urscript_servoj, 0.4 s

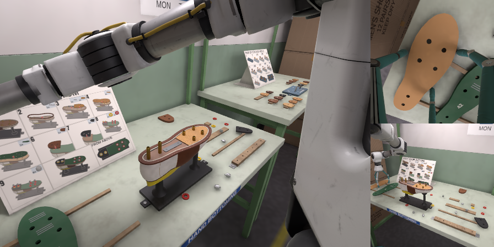R joints 66 16 -88 57 -108 74 -12, 592 -20 13, 0 0 -100, -57 -82 0, 135, tips 0 -74 200, 64 37 200, -63 37 200. Torso joints 457. Base. Camera 155 120 482, 10 -89 -45, -99 -14 5
servoj([1.1535, 0.2795, -1.5278, 1.0024, -1.8813, 1.2954, -0.2051])
rq_move(59)
set_thumb([0.000, -0.074, 0.200])
set_index([0.064, 0.037, 0.200])
set_middle([-0.063, 0.037, 0.200])
set_torso([0.457])
set_base([0.000, 0.000, 0.0000])

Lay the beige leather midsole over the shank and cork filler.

servoj([1.1537, 0.2801, -1.5276, 1.0039, -1.8816, 1.2951, -0.2038])
rq_move(100)
set_thumb([0.000, -0.067, 0.199])
set_index([0.057, 0.033, 0.199])
set_middle([-0.056, 0.032, 0.199])
set_base([0.000, 0.000, 0.0001])
